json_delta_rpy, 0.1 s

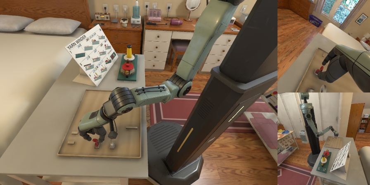R 28 553 77, -7 5 -100, 55 84 0, 16, tips 19 31 149, 20 81 150, 8 52 90, -13 48 80. Base. Camera -282 526 630, 62 -35 -70, -45 -89 5

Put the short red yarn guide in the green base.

{"arm": {"position": {"x": -0.1, "y": 0.0, "z": -6.9}}}
